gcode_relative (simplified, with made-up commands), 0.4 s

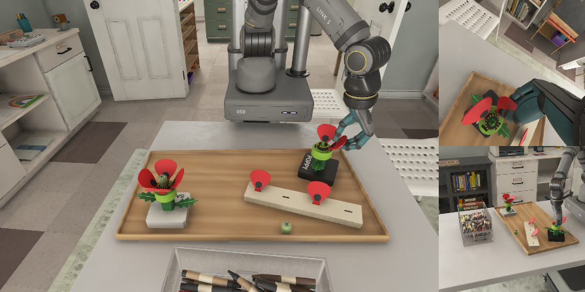R 383 216 126, -19 -48 -86, 26 82 -52, 7, tips 13 30 104, 17 50 105, 3 49 105. Base. Camera 951 7 518, -80 -13 -59, -13 99 -5

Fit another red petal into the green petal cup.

G91 G1 X23.0 Y2.7 Z11.9 A0.3 B3.8 C14.9 S22.7
M100 (thumb) 0.0 -1.5 0.1
M100 (middle) 0.0 1.8 0.0
